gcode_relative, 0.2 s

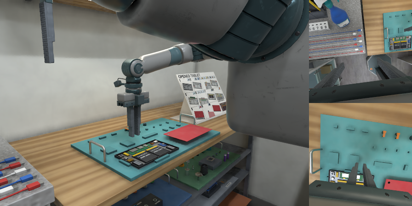R 569 -68 56, -1 1 -100, -4 -100 0, 18. L 439 366 350, 0 0 -100, 0 -100 0, 128. Base. Camera -35 497 345, 65 -74 -20, -75 -66 0

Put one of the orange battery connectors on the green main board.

T1 G91 G1 X45.9 Y-25.3 Z-1.6 A0.0 B-0.2 C0.0 S18.3
